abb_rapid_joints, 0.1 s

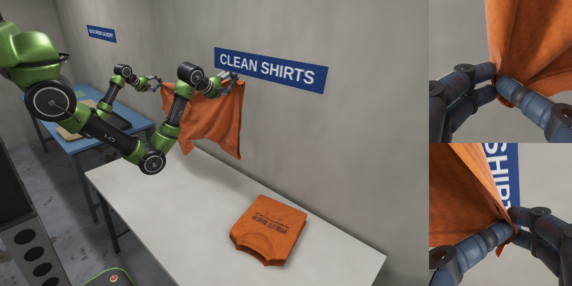R joints 13 35 119 9 -104 -5, 729 -318 708, 100 -1 -1, 1 -1 100, 0, tips 0 2 142, 12 14 145, -12 15 145. L joints 9 24 113 6 -97 -6, 734 290 570, 99 -1 -17, -17 0 -99, 0, tips 0 5 144, 12 -12 147, -12 -9 147. Torso joints 837. Base. Camera -49 -1036 1017, 59 64 -50, 73 -68 -1
T_ROB_R: MoveAbsJ [12.6,34.7,118.8,9.5,-104.1,-5.1], vmax, fine, tool0;
T_ROB_R: g_MoveTo 0.0;
T_ROB_R: Set_thumb [0.0,2.4,141.6];
T_ROB_R: Set_index [11.5,13.9,145.2];
T_ROB_R: Set_middle [-11.5,15.4,145.0];
T_ROB_L: MoveAbsJ [9.1,24.2,113.4,6.2,-97.5,-6.4], vmax, fine, tool0;
T_ROB_L: g_MoveTo 0.0;
T_ROB_L: Set_thumb [0.0,4.8,143.6];
T_ROB_L: Set_index [11.5,-12.2,147.2];
T_ROB_L: Set_middle [-11.5,-9.5,147.0];
Set_torso [836.8];
Set_base [0.0,0.0,0.0];

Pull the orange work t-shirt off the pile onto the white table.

T_ROB_R: MoveAbsJ [12.2,35.5,116.0,9.0,-102.7,-5.3], vmax, fine, tool0;
T_ROB_R: Set_thumb [0.0,20.3,129.5];
T_ROB_R: Set_index [11.5,-3.0,138.1];
T_ROB_R: Set_middle [-11.5,0.1,138.7];
T_ROB_L: MoveAbsJ [9.0,25.7,110.7,6.1,-96.9,-6.5], vmax, fine, tool0;
T_ROB_L: Set_thumb [0.0,-19.3,128.8];
T_ROB_L: Set_index [11.5,10.7,136.2];
T_ROB_L: Set_middle [-11.5,12.7,135.6];
Set_base [0.1,-0.1,0.0];
